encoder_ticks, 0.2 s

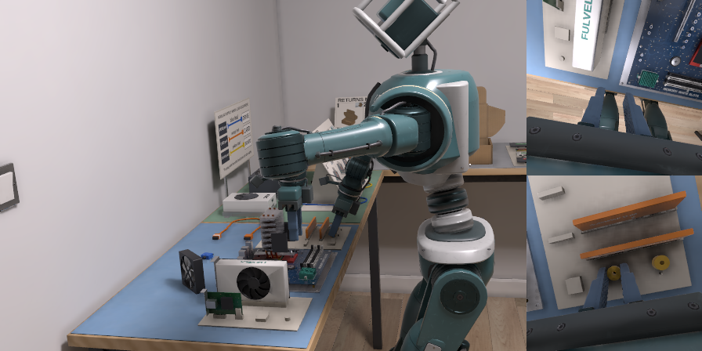R joints 63 74 -113 136 -160 60 -93, 304 -274 20, 39 0 -92, -1 -100 0, 19. L joints 91 50 -100 133 -96 82 -97, 318 160 158, 0 0 -100, -1 -100 0, 28. Torso joints 458. Base. Camera -23 1584 638, 27 -94 -22, -96 -26 -8
2765,2895,758,3598,225,2736,988,19,3084,2617,905,3563,955,2984,941,28,458,0,0,2048

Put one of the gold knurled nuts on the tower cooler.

2768,2899,759,3603,231,2739,984,16,3084,2617,905,3563,955,2984,941,28,458,0,0,2048
